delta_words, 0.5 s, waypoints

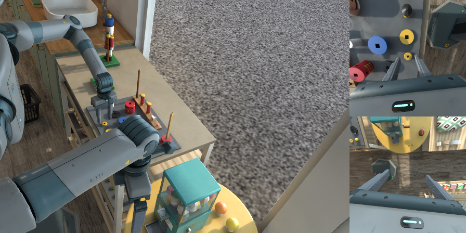R -7 686 396, 0 100 0, 33 0 -94, 128. L -206 1118 1140, 0 100 0, -76 0 -65, 51. Base. Camera 1168, 11 67 74, 99 -16 0

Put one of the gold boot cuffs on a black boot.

R left 1 away 1 tipaway 0 L down 27 near 2 tipaway 0 open 1 B500500500
